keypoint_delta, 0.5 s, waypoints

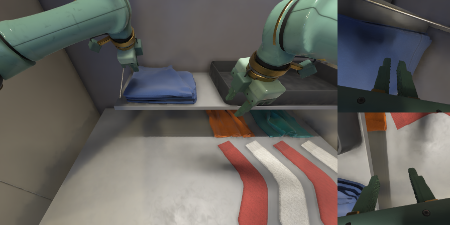R 198 232 283, -1 97 26, 19 26 -95, 50. L -129 194 471, 0 83 55, -7 -55 83, 12. Base. Head 0 43. Camera 578, 0 68 73, 100 0 0

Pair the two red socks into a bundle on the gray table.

R500500500 L515498429495508496505520455 B500500500 E499501
